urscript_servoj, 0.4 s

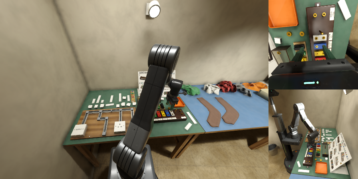R joints 36 42 84 0 54 53, 435 -354 108, 0 0 -100, -100 -2 0, 66. Torso joints 469. Base. Camera -83 -8 704, 79 -6 -61, -7 -100 0
servoj([0.6288, 0.7258, 1.4732, 0.0011, 0.9420, 0.9196])
rq_move(101)
set_torso([0.469])
set_base([0.000, 0.000, 0.0000])

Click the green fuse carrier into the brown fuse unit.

servoj([0.4659, 0.7565, 1.4251, 0.0011, 0.9532, 1.0666])
set_base([0.000, 0.000, 0.0001])
